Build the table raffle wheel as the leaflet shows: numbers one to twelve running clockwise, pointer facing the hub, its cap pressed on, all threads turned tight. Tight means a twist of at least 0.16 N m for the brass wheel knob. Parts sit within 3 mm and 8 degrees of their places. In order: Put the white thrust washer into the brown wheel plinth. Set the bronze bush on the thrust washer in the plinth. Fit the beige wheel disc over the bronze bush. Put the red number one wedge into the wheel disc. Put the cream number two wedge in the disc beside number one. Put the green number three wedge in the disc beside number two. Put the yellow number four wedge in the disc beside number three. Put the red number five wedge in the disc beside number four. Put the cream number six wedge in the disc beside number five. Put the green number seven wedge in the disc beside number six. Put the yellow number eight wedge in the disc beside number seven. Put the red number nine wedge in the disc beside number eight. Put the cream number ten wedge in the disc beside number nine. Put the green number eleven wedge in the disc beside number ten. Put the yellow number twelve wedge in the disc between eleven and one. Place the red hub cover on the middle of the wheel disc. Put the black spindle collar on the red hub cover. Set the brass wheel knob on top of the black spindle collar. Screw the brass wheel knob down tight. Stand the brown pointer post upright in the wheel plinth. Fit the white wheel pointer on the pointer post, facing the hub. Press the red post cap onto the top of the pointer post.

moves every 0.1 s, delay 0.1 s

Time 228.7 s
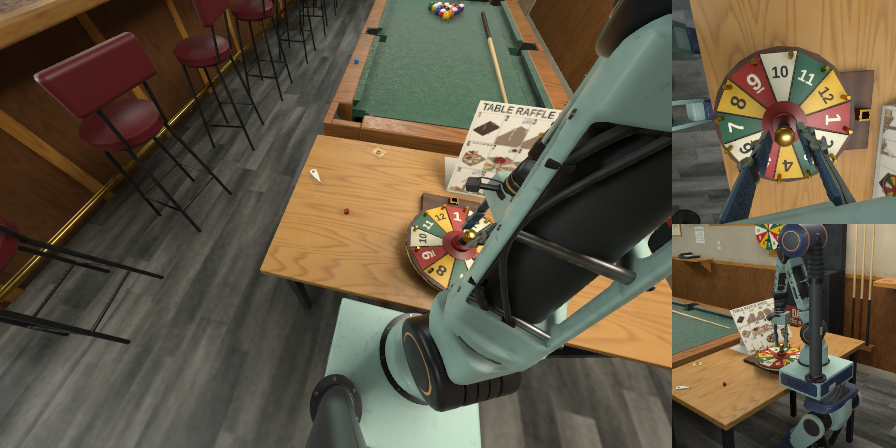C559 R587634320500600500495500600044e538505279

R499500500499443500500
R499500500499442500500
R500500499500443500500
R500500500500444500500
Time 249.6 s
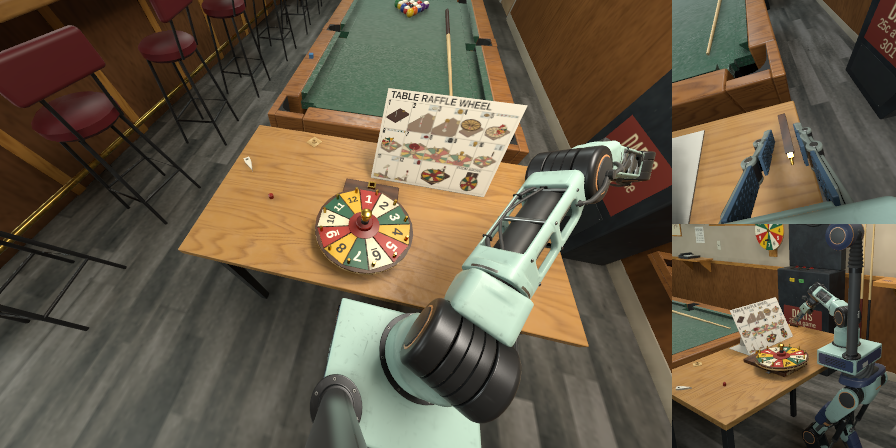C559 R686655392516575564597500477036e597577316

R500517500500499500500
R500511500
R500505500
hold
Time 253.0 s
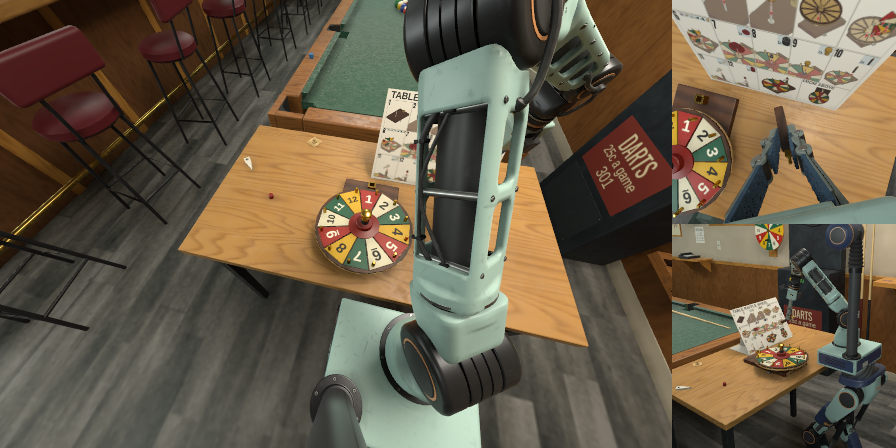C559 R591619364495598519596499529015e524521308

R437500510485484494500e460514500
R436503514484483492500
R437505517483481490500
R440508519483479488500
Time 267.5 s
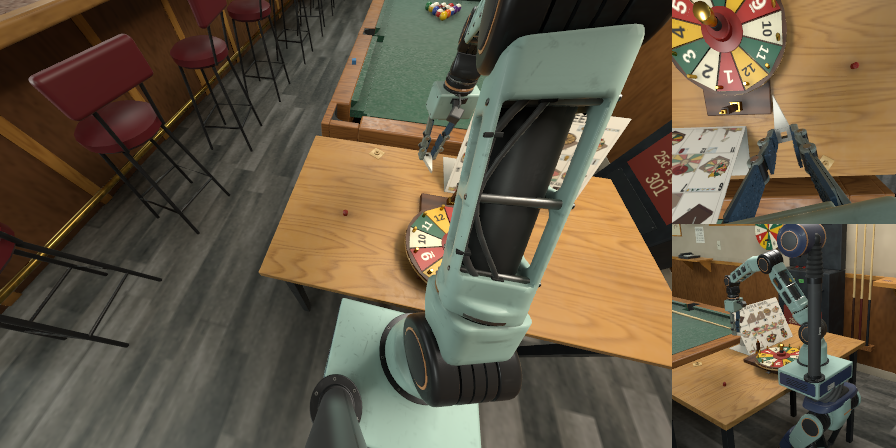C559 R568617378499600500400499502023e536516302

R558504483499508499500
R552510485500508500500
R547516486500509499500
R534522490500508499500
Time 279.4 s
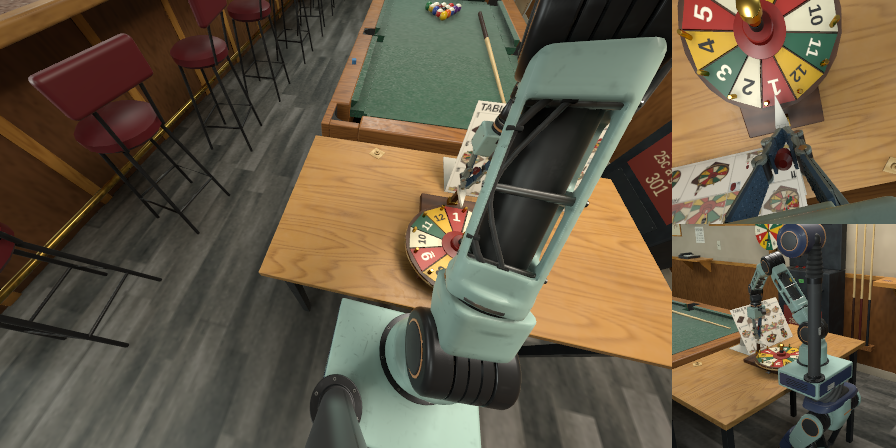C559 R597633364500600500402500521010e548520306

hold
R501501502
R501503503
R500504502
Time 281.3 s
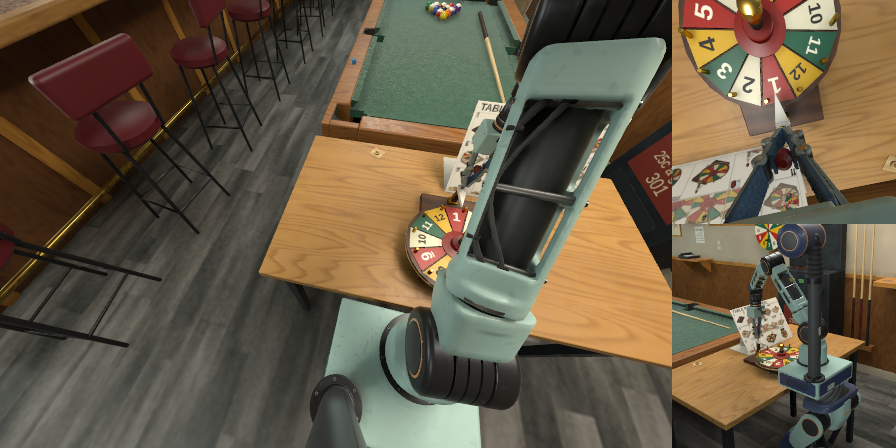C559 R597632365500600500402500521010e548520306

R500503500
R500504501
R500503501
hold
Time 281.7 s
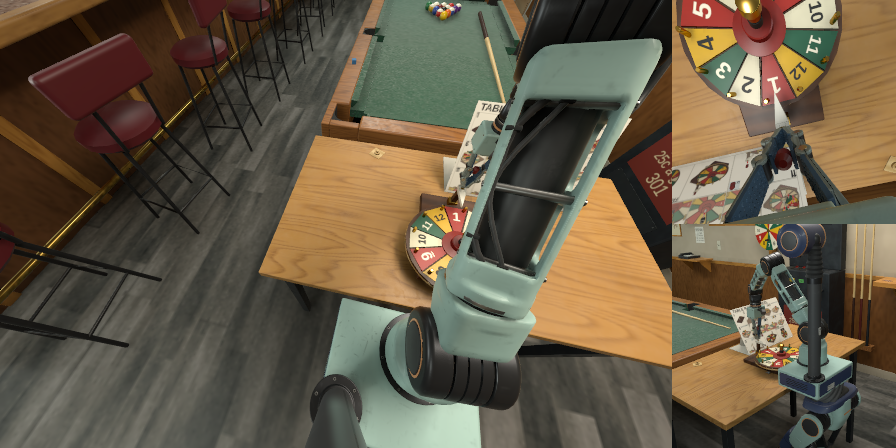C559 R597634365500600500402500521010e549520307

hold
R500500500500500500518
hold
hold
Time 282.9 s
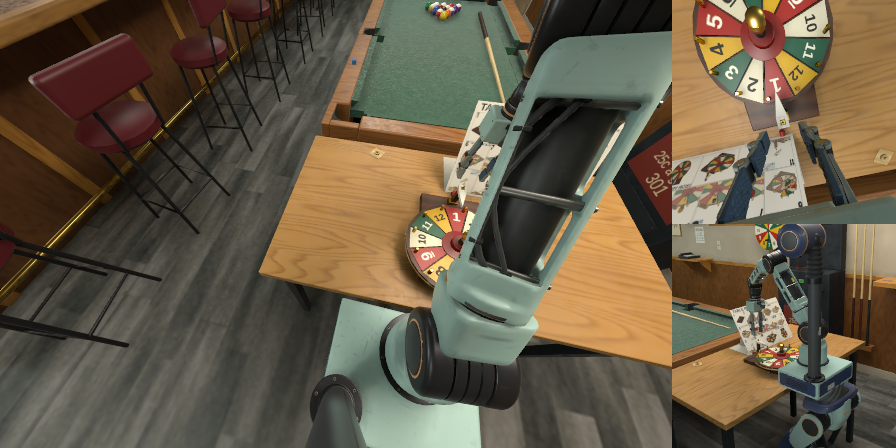C559 R597622365500600500402500521058e548518303

R500481499
R500492500
R500498501
hold
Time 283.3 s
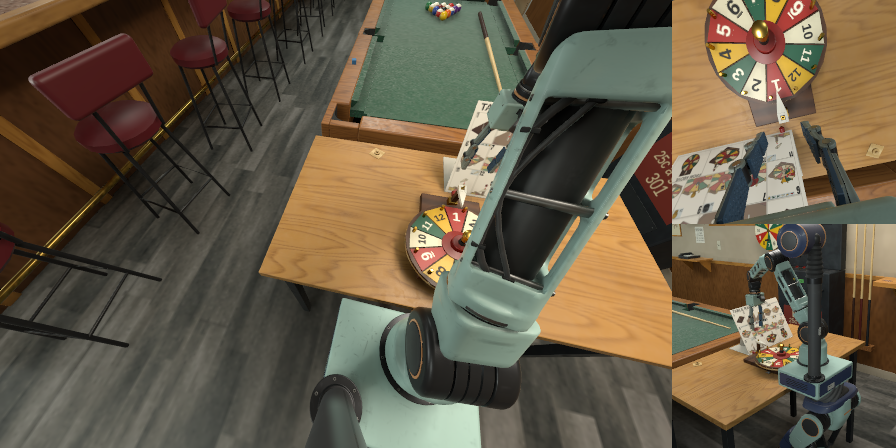C559 R597615365500600500402500521060e547515300

hold
hold
R500509499500500500478
R500519498e498504507
R500525498
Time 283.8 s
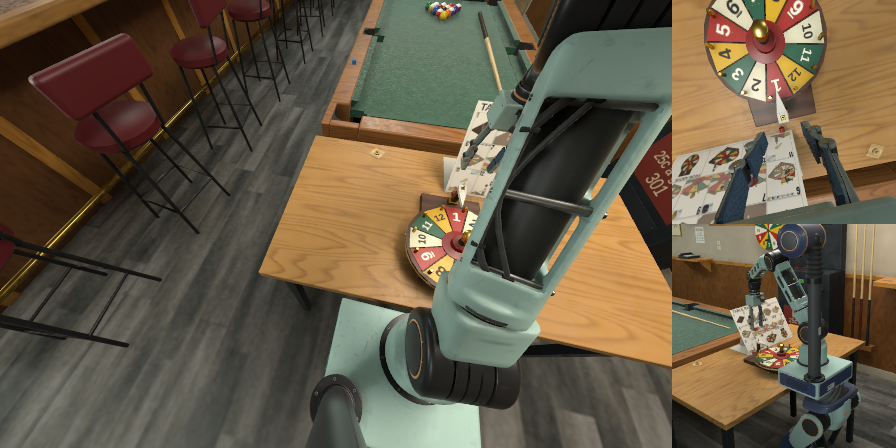C559 R597617365500600500402500521059e547516301

R499527498
R500526498
R500524499
R500518500
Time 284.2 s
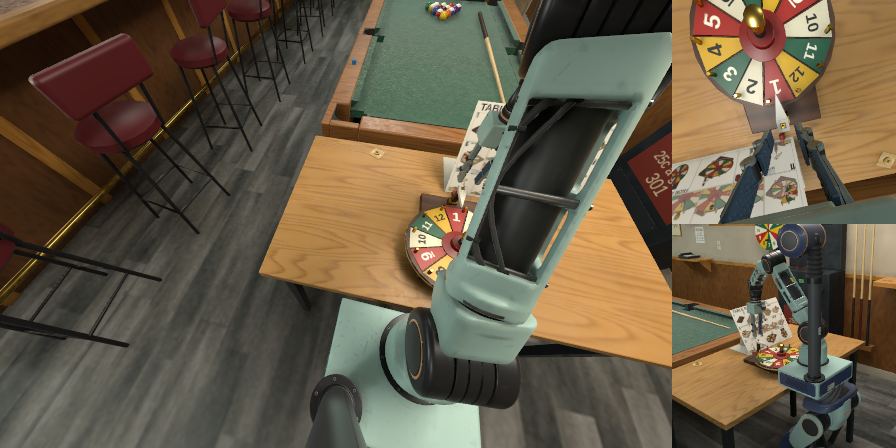C559 R597628364500600500402500521038e547519305

R500512500
R500506499
hold
hold
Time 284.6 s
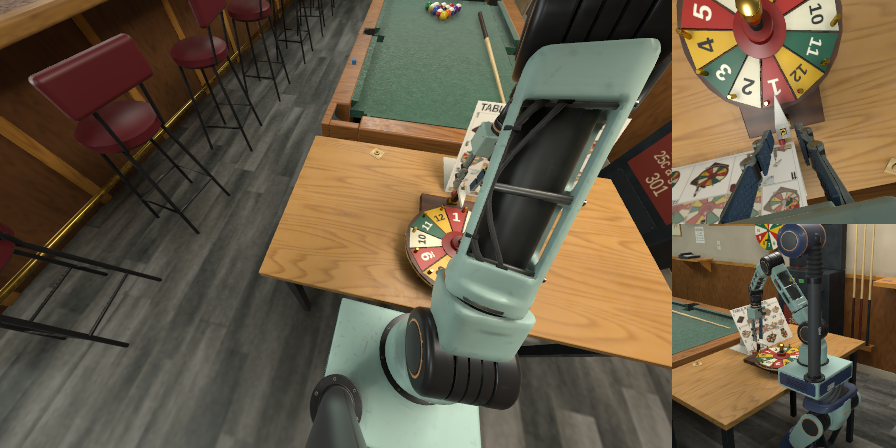C559 R597634364500600500402500521038e548520307

R500499500500500500469
hold
hold
hold
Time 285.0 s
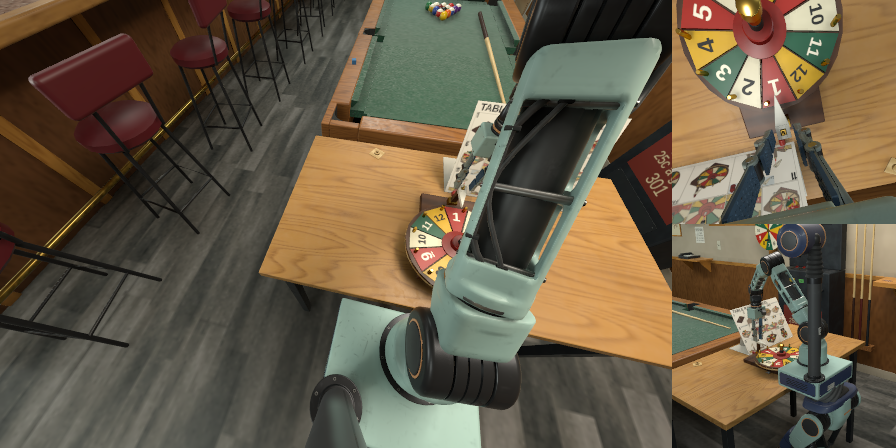C559 R597634364500600500402500521028e548520306

hold
hold
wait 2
R500499501
R500498501
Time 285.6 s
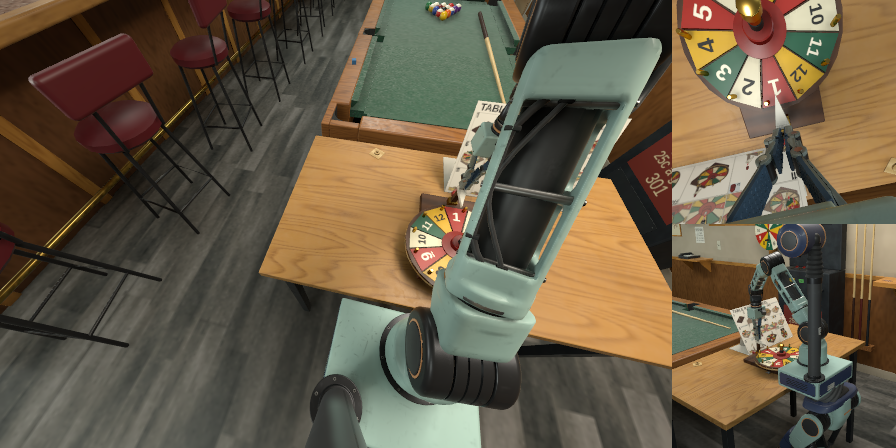C559 R597634364500600500402500521005e548520306

R500498502
R500499503
R500500502
hold
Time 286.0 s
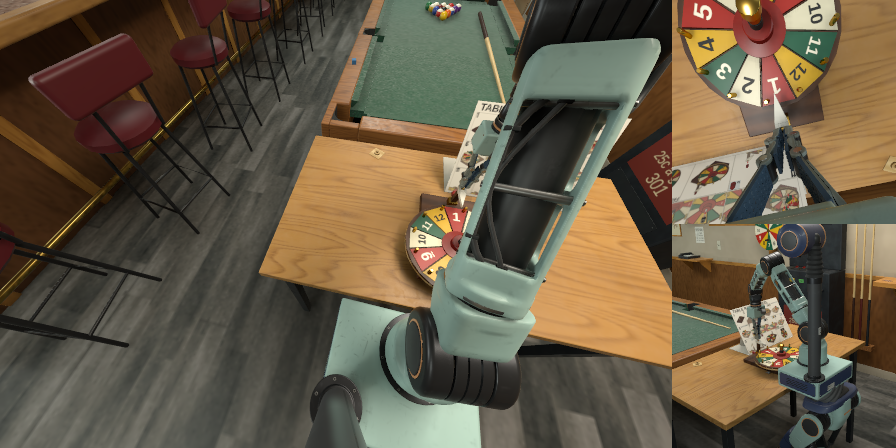C559 R597633365500600500402500521004e548520307

hold
R500499500500500500524
R500496500
R501489502
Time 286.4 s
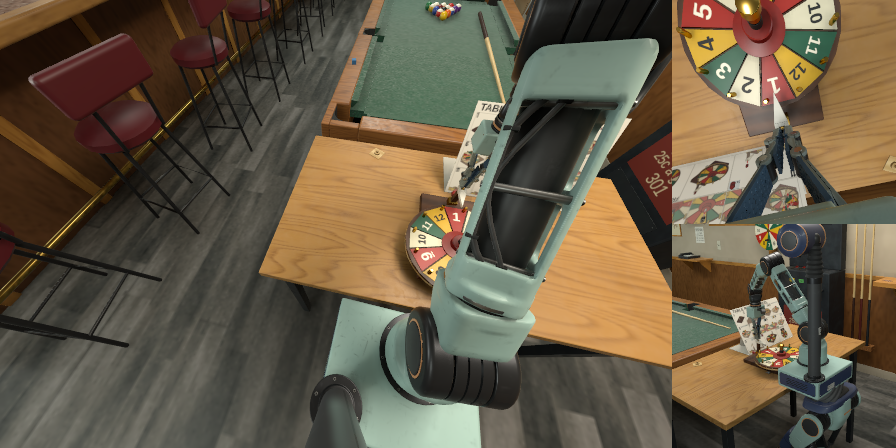C559 R597633365500600500402500521008e548520307

R504484506
R509489514500501500500
R514497522
R516502526
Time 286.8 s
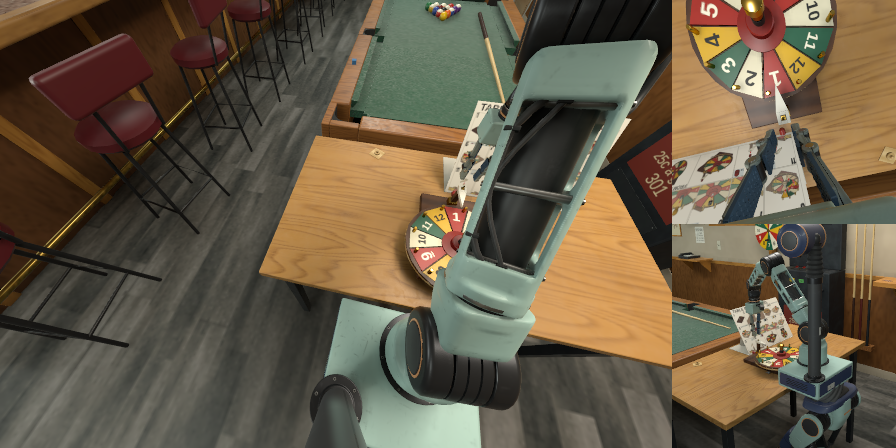C559 R600628370500600500402500522028e549521307

R515505524
R509516515
R504526506501501499500
R501531502
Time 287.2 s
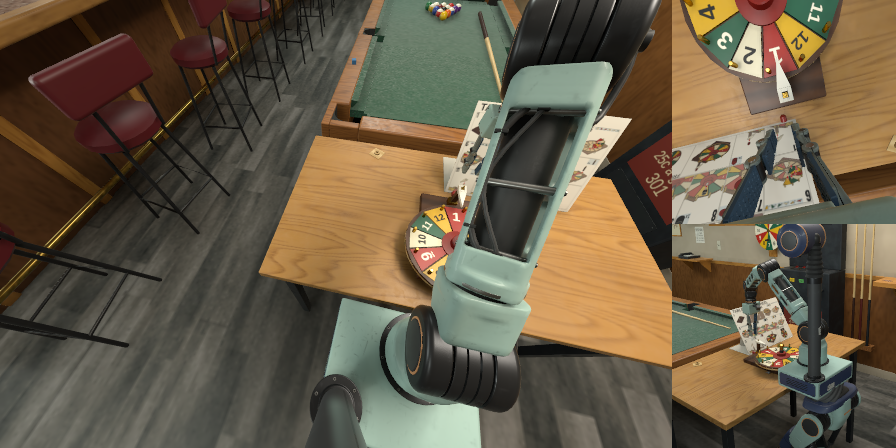C559 R605633378499600500403500522028e554529315

R500530500
R500531499500501500500
R500528500
R500522500
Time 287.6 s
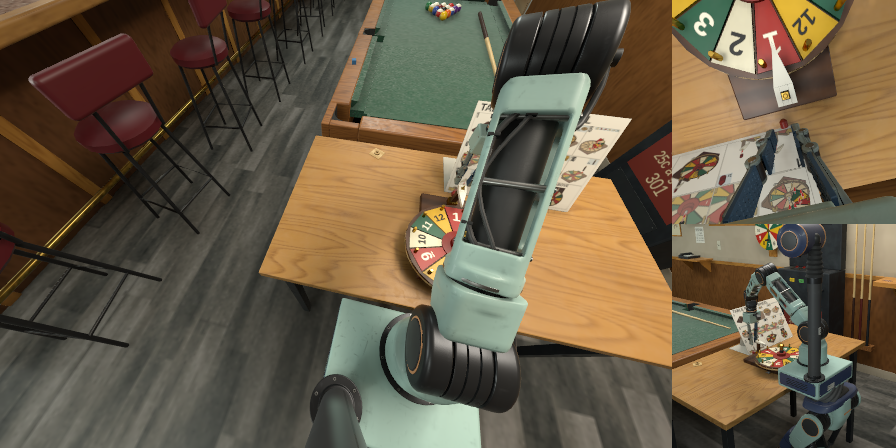C559 R605646378500600500403500524028e556534319

R500516499
R500508499
hold
hold
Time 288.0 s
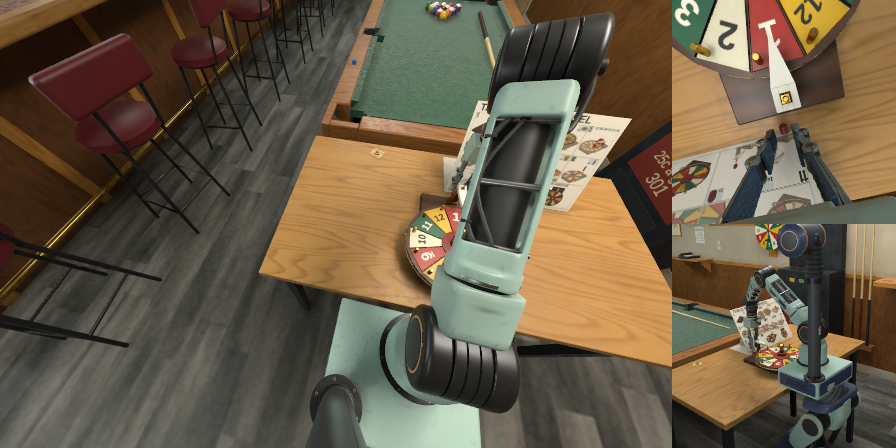C559 R605652378500600500403500524028e557537321

R500500500
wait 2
R500508499503501499500
R501516499506501498500
R501520499508501498500e501497498
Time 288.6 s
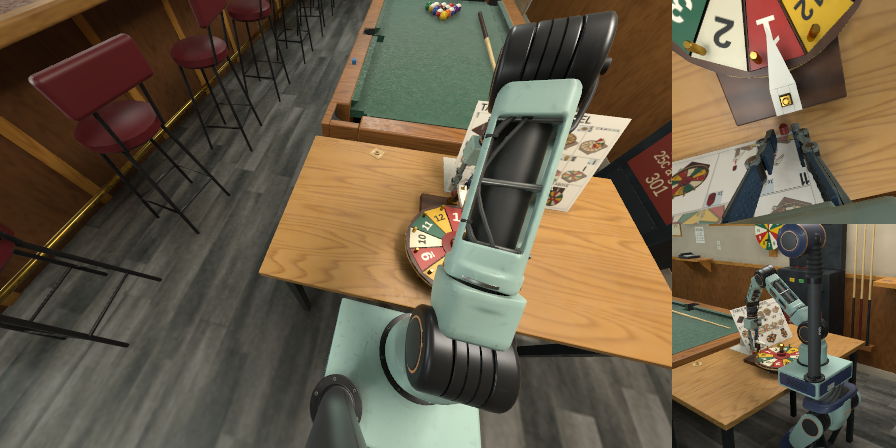C559 R605655378501600503403500525028e557537321

R500520499508501498500e503498498
R500516499506501499500e504499497
R501510499504500499500
R500505500502500499500
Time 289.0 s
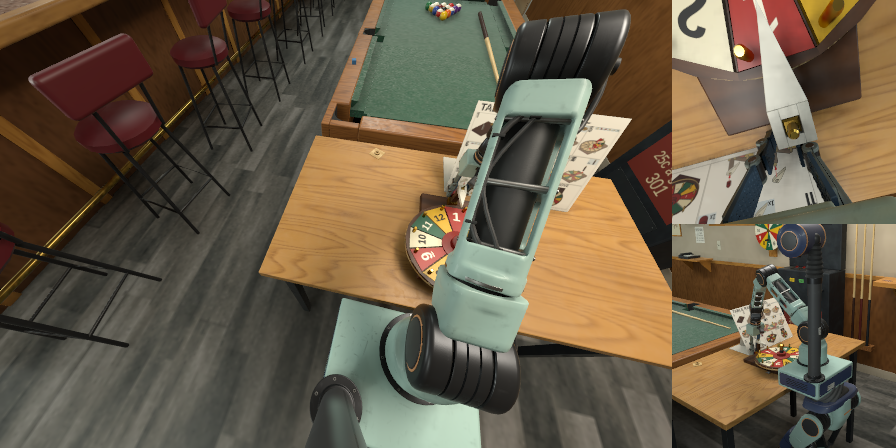C559 R606662378503599513403500526028e558536320

R500501500
hold
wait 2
R500502500
hold
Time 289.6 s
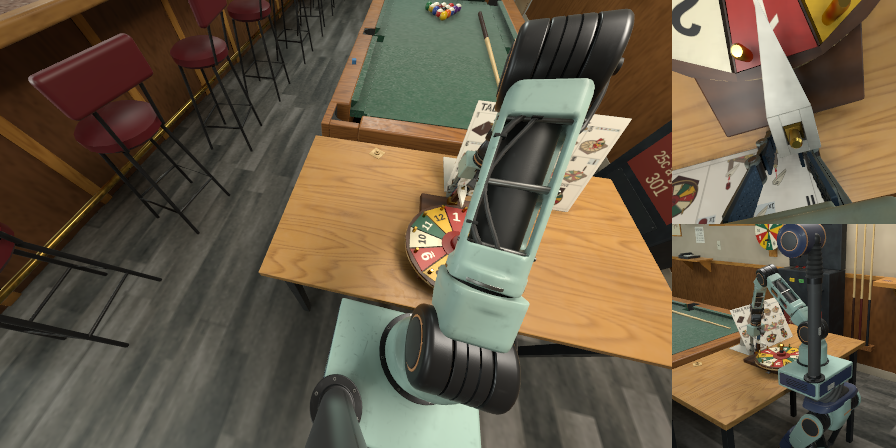C559 R606663378504599514403500526028e558536320

R500503500
hold
hold
R500501500500500500500
R500500500500500500484
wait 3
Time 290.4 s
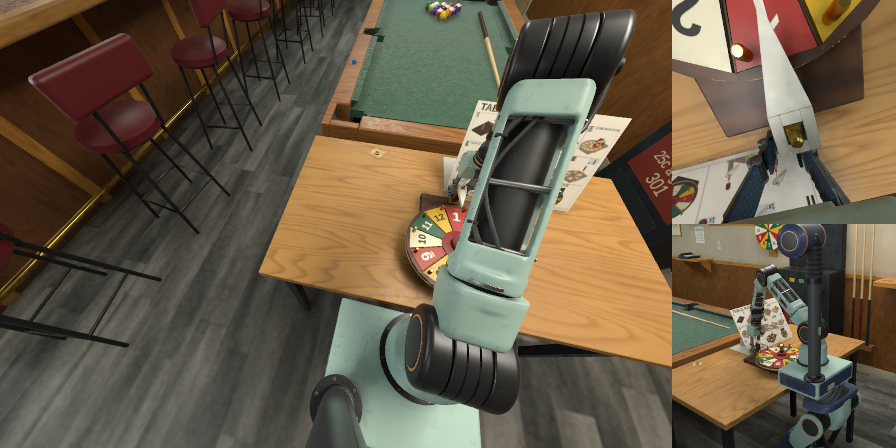C559 R606663377504599514403500526019e559536319

hold
hold
R500492500500500500494
R500484500
R500478500
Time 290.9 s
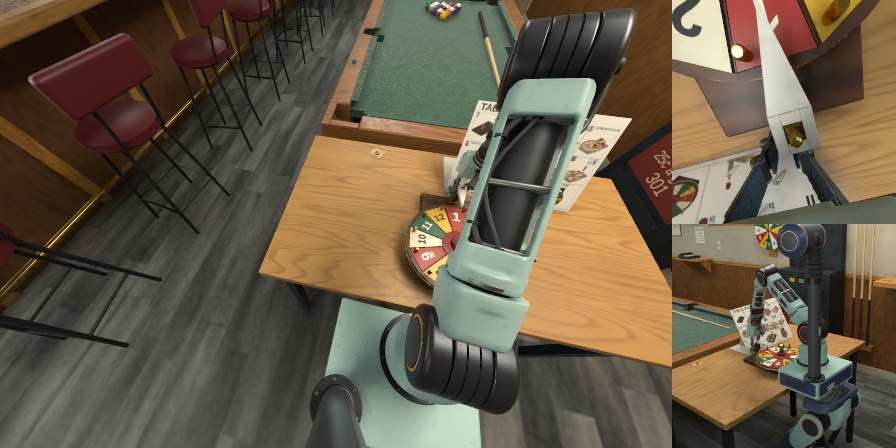C559 R606662377504599514403500526017e558535319

R500476500
R500478500
R500483500
R500492500
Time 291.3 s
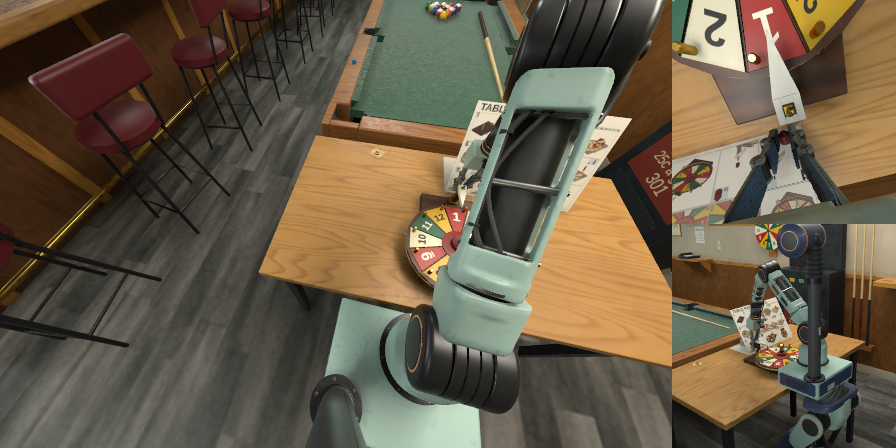C559 R606652377504599514403500526017e556530315

R500498500
hold
R500500500
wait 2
R499488500499499500500
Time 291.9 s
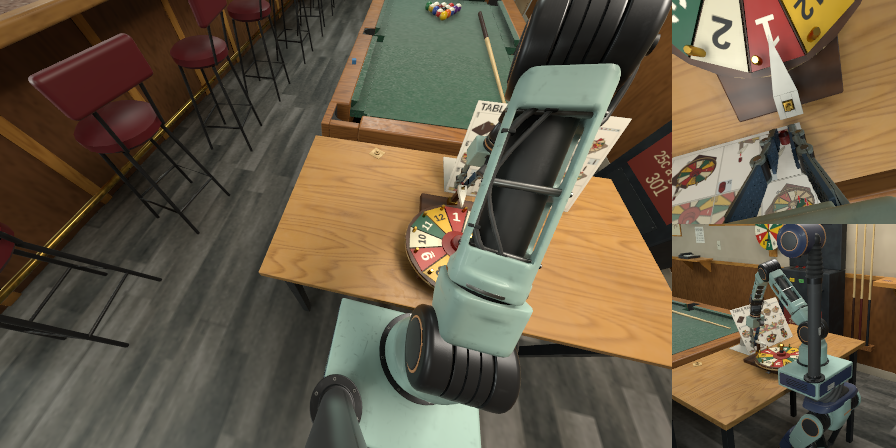C559 R606650377504599514403500526017e556529315

R498474500497496501500
R491462497492490502500
R482457494485484502500
R467463490478477501500
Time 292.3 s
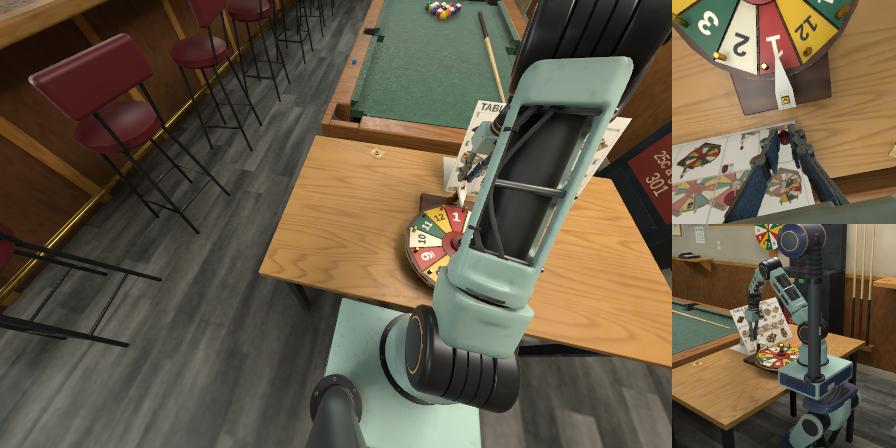C559 R603637376501600506401500515017e554527312

R453475486473472499500
R446492483472471496500
R443505482472471494500e458518521
R443515483473471491500
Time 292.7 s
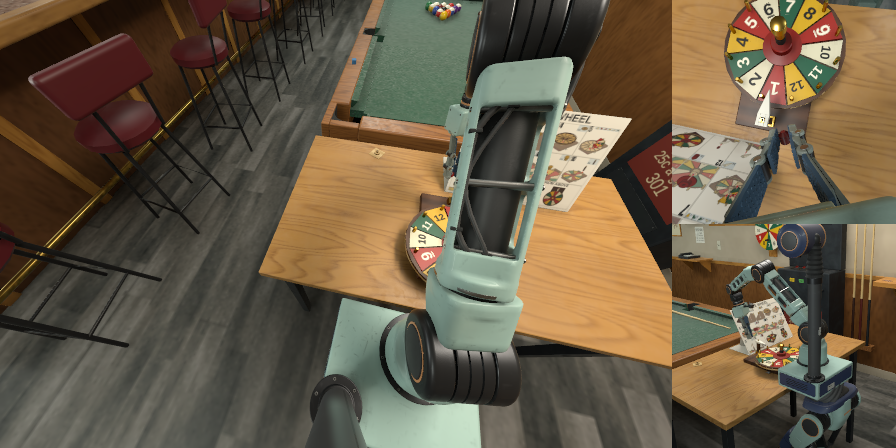C559 R583629370509595470403501474017e544529317

R445521484475472489500
R449526484478473487500
R450531485480473485500
R455534488483475483500
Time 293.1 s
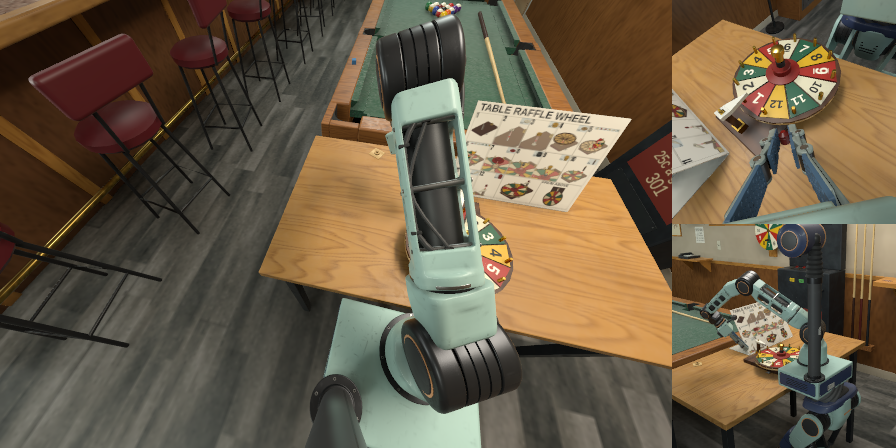C559 R559639363543575449423500436017e522539324

R461535489486477483500
R470534491489479485500
R481530495492483488500
R490524498495489492500
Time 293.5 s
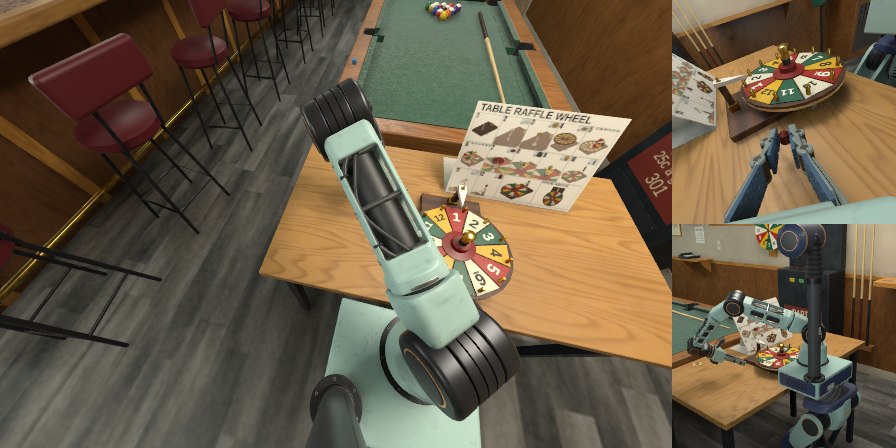C559 R544653359575550456449500414017e498557326

R496517499498494496500
R499508499499497499500
R500503500500499500500
hold
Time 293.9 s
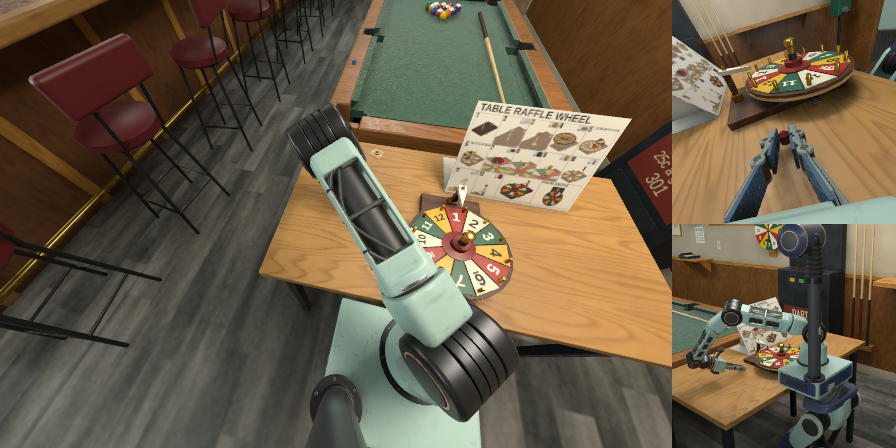C559 R542660359581544462457500410017e491566326

hold
hold
R500503500
R500507499
R500509499
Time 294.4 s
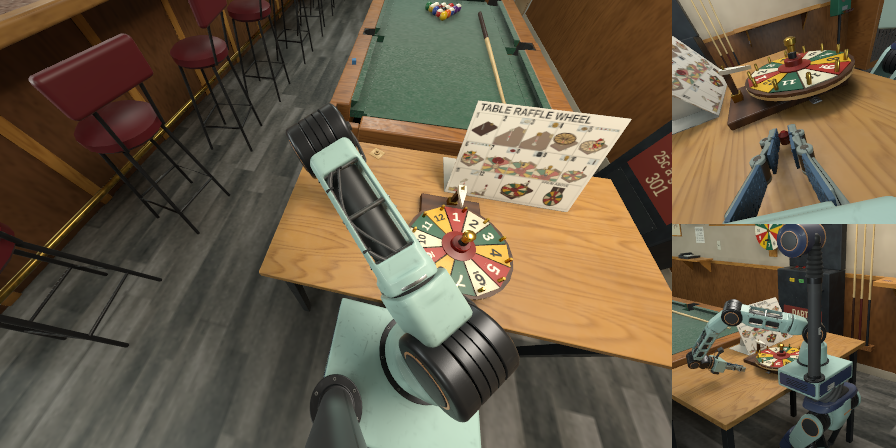C559 R542660359581544461457500410017e492566326

R500508500
hold
hold
hold
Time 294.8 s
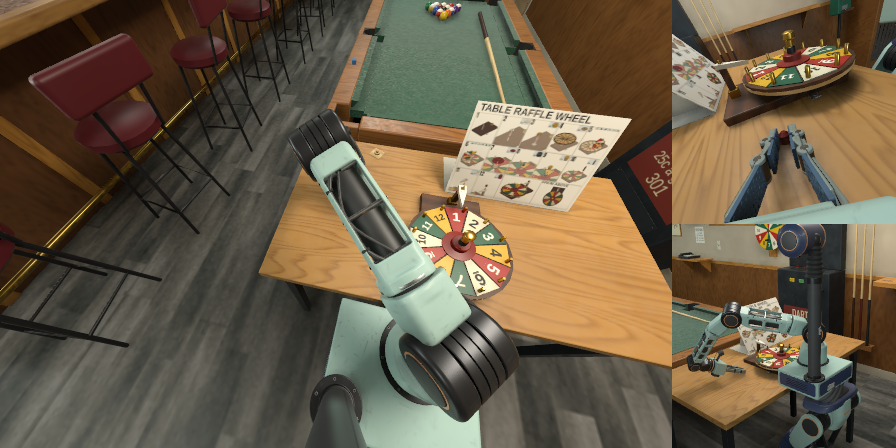C559 R542663359581544461457500410017e491568327

R500501500
R500502500
hold
hold
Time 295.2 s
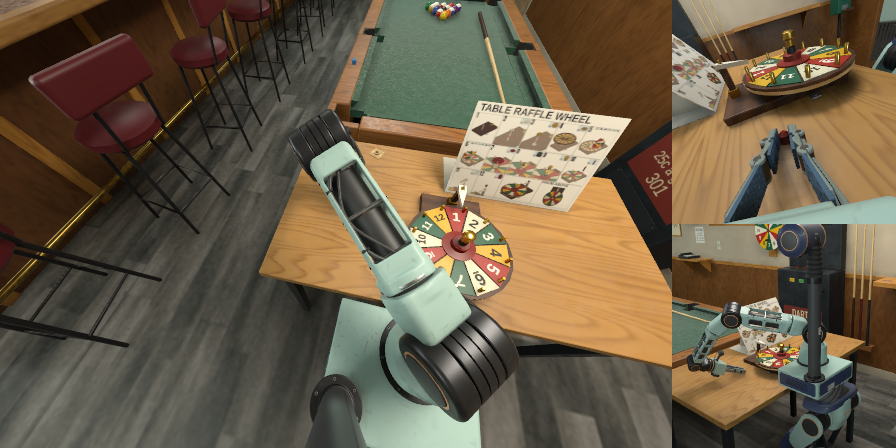C559 R542663359581544461457500410017e491569327

R500501500500500500517
hold
hold
hold
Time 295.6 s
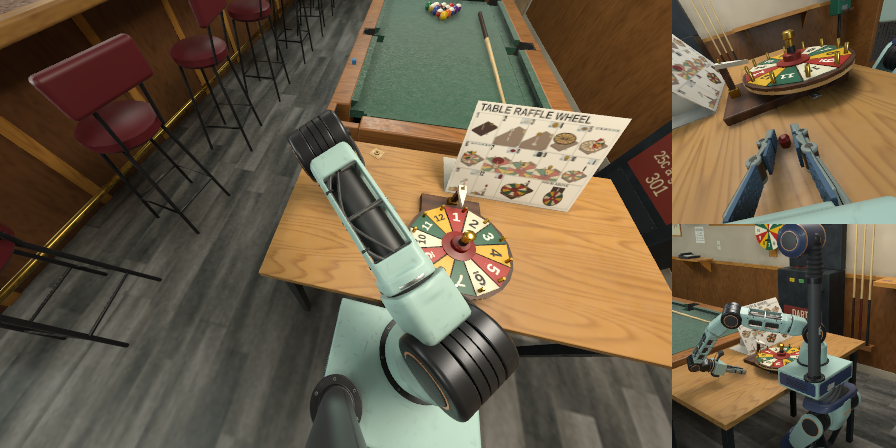C559 R542664359581544461457500410032e491569327

hold
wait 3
R500490500
R500480500501500503504
R501481500507500515500e512451488
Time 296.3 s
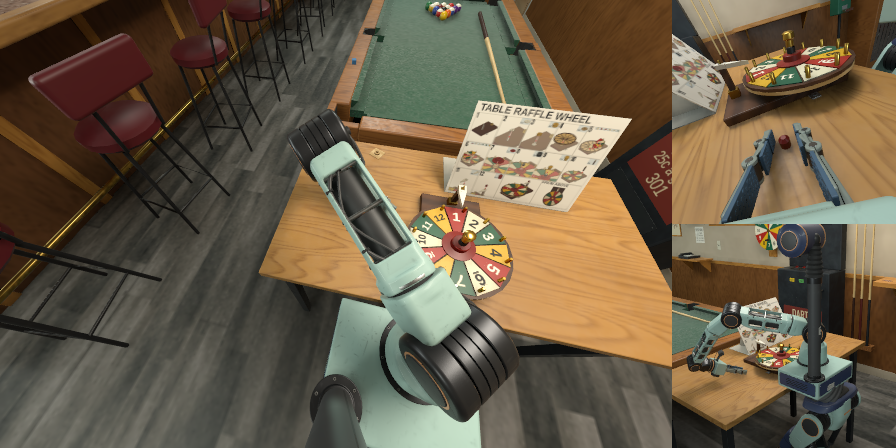C559 R542662358581543461457500410034e491568326

R502489500512501527500
R502490499516501535500
R501488499518501538500
R500487499517502538500
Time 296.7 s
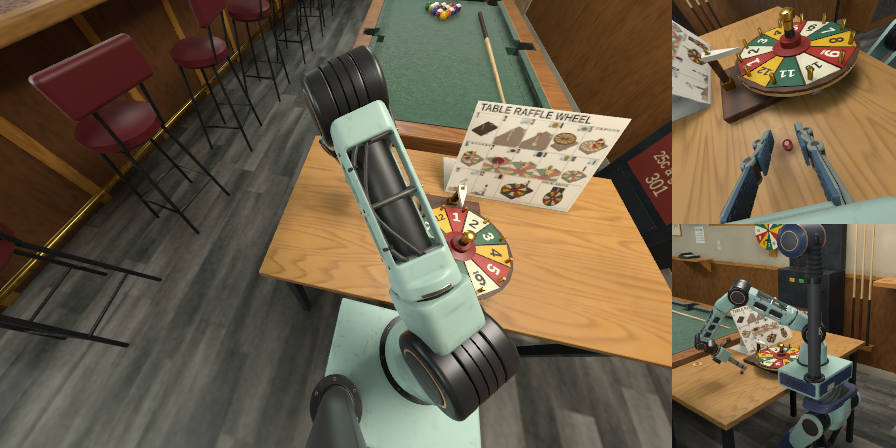C559 R543656358560574471457500410038e503540319

R500490500515502534500
R501493501514501529500
R501495501511501523500
R500499501507501514500
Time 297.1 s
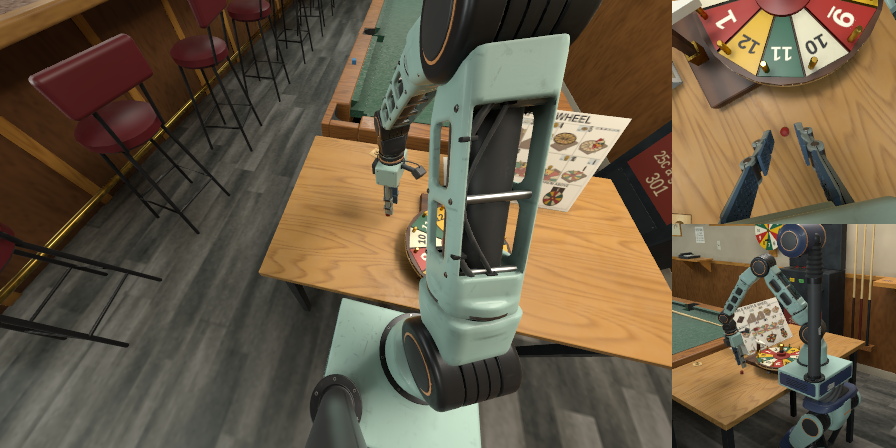C559 R543651358515599493455500411038e529518304

R500503501503500508500
R499503500501500504500
hold
hold
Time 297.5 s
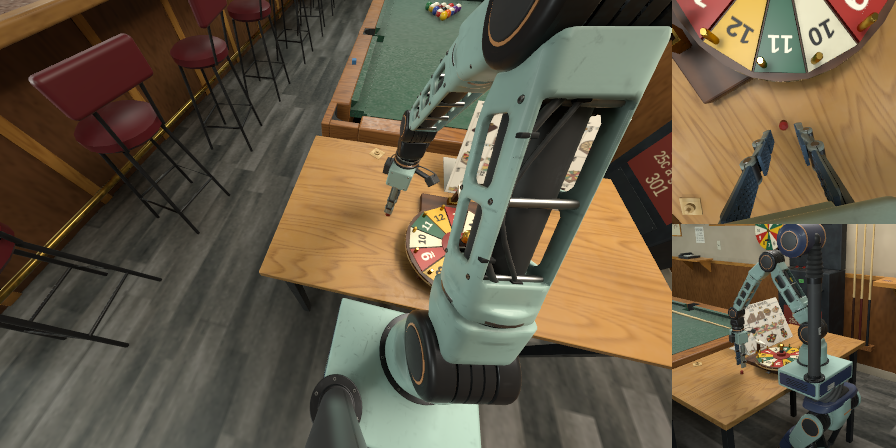C559 R543652358500600500455500411038e538515301

hold
hold
R500508500
R500516500
R501520500
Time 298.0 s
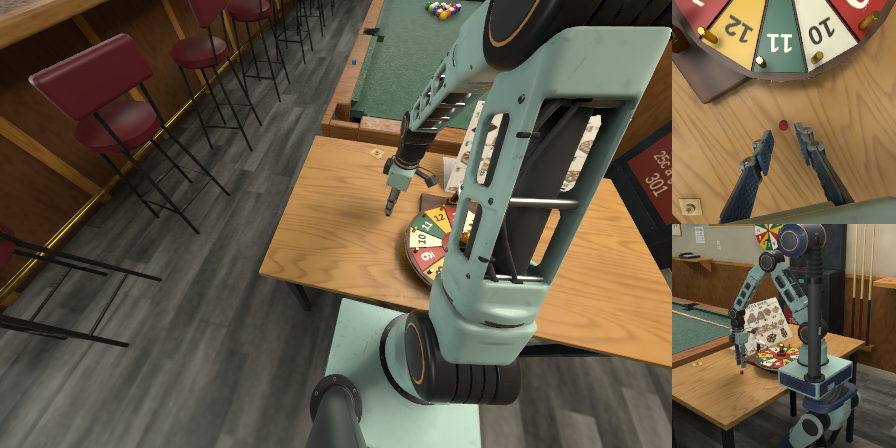C559 R543653359500600500454500411038e538516302

R501519500
R500515500
R500510500
R500505499
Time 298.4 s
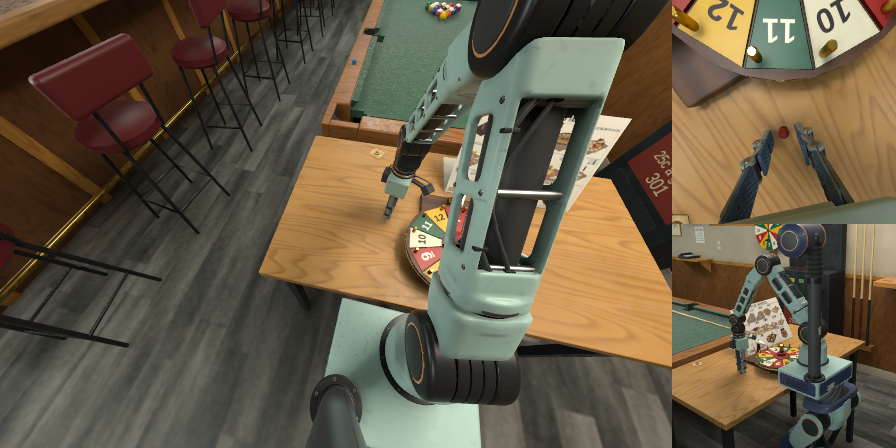C559 R543661359500600500454500411038e539520307

hold
hold
R500500500500500500469
hold
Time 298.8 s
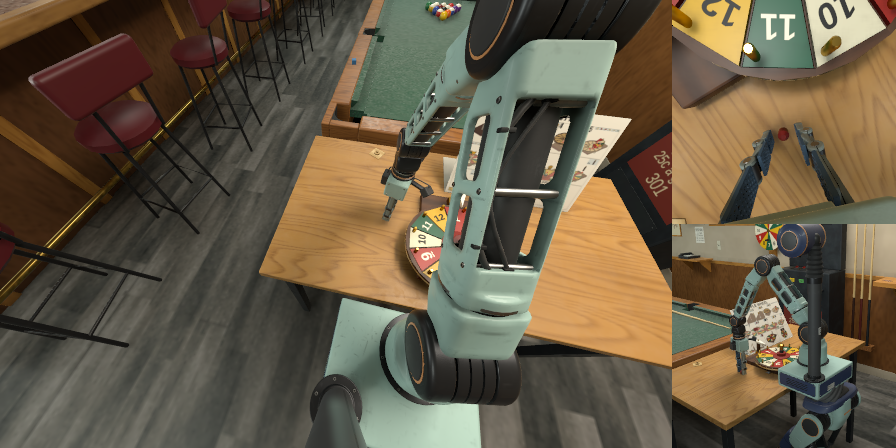C559 R543662358500600500454500411038e539521308

hold
hold
hold
hold
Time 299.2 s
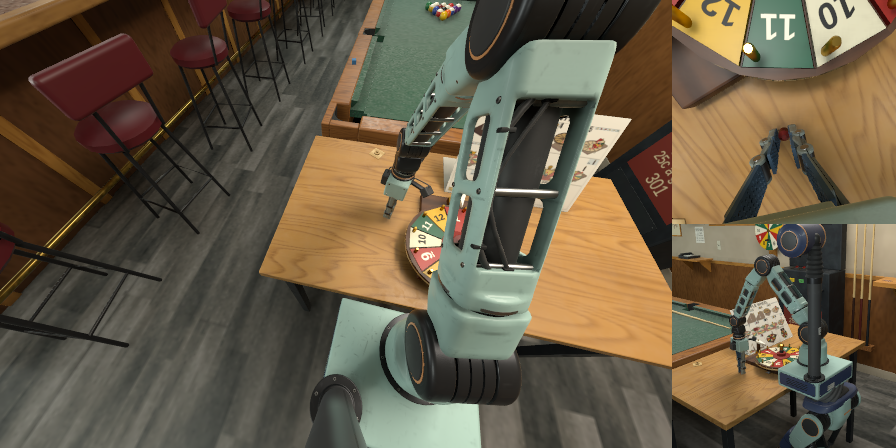C559 R543662358500600500454500411017e539521308

hold
hold
R501488501
R504474501
R514463502
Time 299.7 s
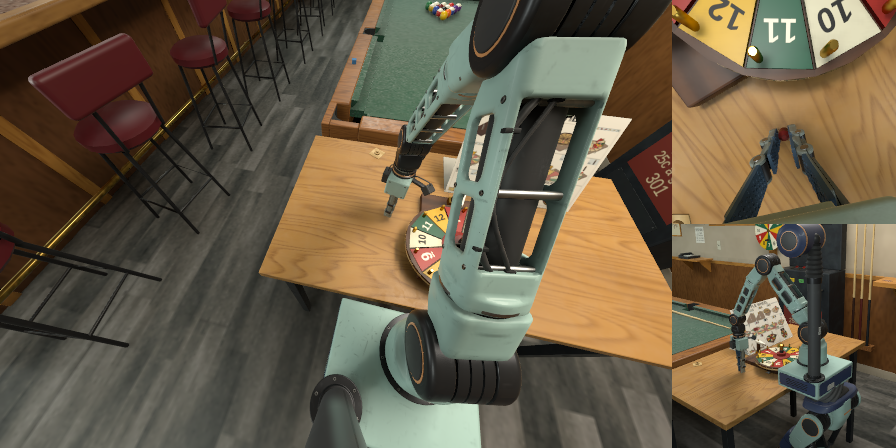C559 R543659358500600500454500411017e539520307

R526459504e505485478
R537460506
R545461507
R551466508
